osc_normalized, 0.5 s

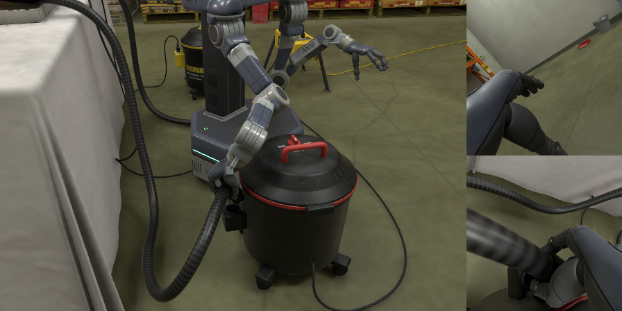R 361 -544 320, 11 17 -98, -95 -26 -15, 25, tips 16 24 123, 23 62 125, 12 66 127, -10 44 57, -22 41 51. L 437 232 498, 54 -13 -83, -82 14 -56, 96, tips 15 12 123, 21 -106 124, 4 -106 125, -13 -107 122, -28 -104 102. Camera 963 -1219 1015, -55 65 -52, 77 64 -1

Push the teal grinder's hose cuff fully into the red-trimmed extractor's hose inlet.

[-0.001, -0.002, 0.002, 0.000, 0.000, -0.001, 0.77, -0.005, -0.002, 0.006, 0.006, 0.009, 0.003, -0.002, 0.003, 0.005, 0.000, 0.000, 0.000, 0.000, 0.000, 0.000, 0.000, -0.003, 0.000, 0.000, 0.000, -0.001, -1.00, 0.000, 0.000, 0.000, 0.000, 0.000, 0.000, 0.000, 0.000, 0.000, 0.000, 0.000, 0.000, 0.000, 0.000, 0.000]
